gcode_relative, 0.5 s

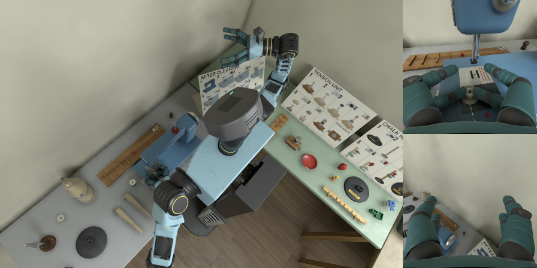R 303 -266 619, 78 56 -28, 61 -79 10, 112, tips 19 -66 131, 19 66 131, -19 66 131, -19 -66 131. L 277 165 73, 94 -17 -31, -18 -98 0, 42, tips 19 31 126, 19 -27 119, -19 -12 108, -19 12 107. Base. Camera -2 308 1290, 18 -35 -92, -73 -68 12

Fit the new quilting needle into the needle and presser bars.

T2 G91 G1 X-5.4 Y0.5 Z15.2 A0.0 B1.7 C1.5 S42.1
